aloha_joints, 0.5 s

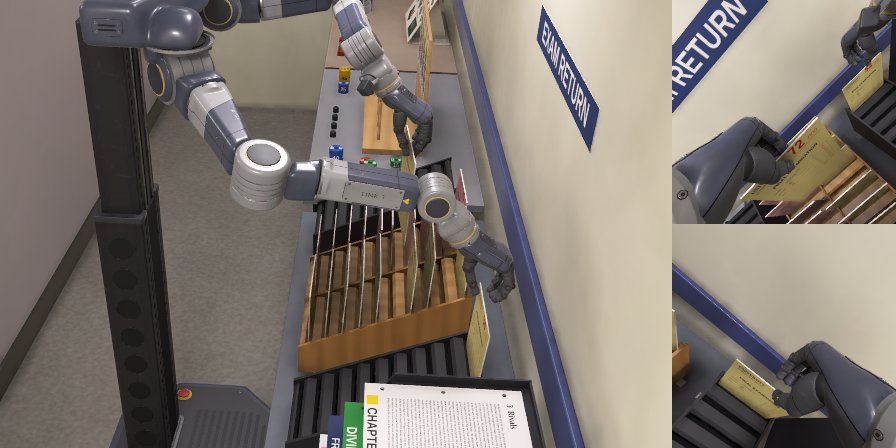R joints 49 75 -91 52 81 -43 -4, 663 -380 1110, 0 1 -100, 99 10 0, 15, tips 15 32 124, 21 61 125, 4 62 126, -13 62 122, -28 64 109. L joints 5 94 -94 85 58 -76 75, 524 -75 1237, 0 2 -100, -98 17 0, 0, tips 16 -41 124, 21 -56 126, 3 -52 126, -13 -48 122, -28 -50 109. Torso joints 824. Base. Camera 422 -1627 2014, -3 85 -53, 100 5 3
[0.086, 1.643, -1.646, 1.483, 1.016, -1.323, 1.313, 0.00, 0.016, -0.041, 0.124, 0.021, -0.056, 0.126, 0.003, -0.052, 0.126, -0.013, -0.048, 0.122, -0.028, -0.050, 0.109, 0.862, 1.308, -1.583, 0.905, 1.411, -0.752, -0.063, 0.15, 0.015, 0.032, 0.124, 0.021, 0.061, 0.125, 0.004, 0.062, 0.126, -0.013, 0.062, 0.122, -0.028, 0.064, 0.109, 0.824, 0.000, 0.000, 0.000]

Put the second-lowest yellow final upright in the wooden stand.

[-0.058, 1.502, -1.789, 1.347, 0.891, -1.250, 1.402, 0.00, 0.016, -0.052, 0.120, 0.020, -0.049, 0.123, 0.005, -0.049, 0.124, -0.012, -0.047, 0.121, -0.028, -0.050, 0.109, 0.855, 1.295, -1.581, 0.877, 1.411, -0.741, -0.083, 0.15, 0.015, 0.031, 0.124, 0.021, 0.061, 0.125, 0.004, 0.062, 0.126, -0.013, 0.062, 0.122, -0.027, 0.064, 0.109, 0.823, 0.000, 0.000, 0.000]
